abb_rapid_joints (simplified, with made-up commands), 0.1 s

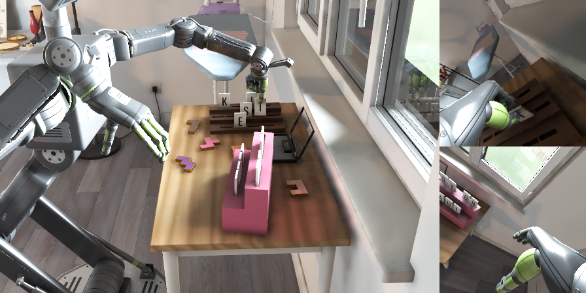R joints 106 96 -60 125 -83 96 -150, 317 -394 365, 0 0 -100, 100 0 0, 96, tips 15 -12 123, 21 106 124, 4 106 125, -13 107 122, -28 104 102. L joints 92 47 -109 63 66 -91 118, 550 493 107, 0 1 -100, 15 -99 -1, 0, tips 15 -36 124, 17 -53 126, 6 -44 71, -10 -40 63, -22 -39 57. Torso joints 375. Base. Camera 572 -1181 812, -10 87 -48, 99 10 -2
T_ROB_R: MoveAbsJ [105.6,96.4,-60.3,125.1,-83.2,95.7,-150.3], v10, fine, tool0;
T_ROB_R: g_MoveTo 96.0;
T_ROB_R: Set_thumb [15.0,-12.0,123.1];
T_ROB_R: Set_index [21.1,105.7,124.2];
T_ROB_R: Set_middle [3.9,106.3,125.3];
T_ROB_R: Set_ring [-12.5,106.7,121.6];
T_ROB_R: Set_little [-28.1,104.4,102.2];
T_ROB_L: MoveAbsJ [92.2,47.1,-109.5,63.2,65.7,-91.2,117.7], v10, fine, tool0;
T_ROB_L: g_MoveTo 0.0;
T_ROB_L: Set_thumb [14.8,-36.0,124.4];
T_ROB_L: Set_index [16.7,-53.4,126.1];
T_ROB_L: Set_middle [6.2,-43.9,71.0];
T_ROB_L: Set_ring [-10.3,-40.2,63.0];
T_ROB_L: Set_little [-21.7,-39.4,56.7];
Set_torso [375.2];
Set_base [0.0,0.0,0.0];

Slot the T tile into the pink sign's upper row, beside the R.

T_ROB_R: MoveAbsJ [105.6,96.4,-60.3,125.2,-83.1,95.6,-150.3], v10, fine, tool0;
T_ROB_L: MoveAbsJ [98.3,48.2,-110.1,65.8,67.3,-95.3,115.6], v300, fine, tool0;
T_ROB_L: Set_thumb [15.2,-40.0,123.3];
T_ROB_L: Set_index [16.5,-48.7,124.2];
T_ROB_L: Set_middle [6.1,-43.9,71.5];
T_ROB_L: Set_ring [-10.5,-40.4,63.5];
T_ROB_L: Set_little [-21.4,-39.3,56.5];
Set_base [0.0,-0.1,0.0];
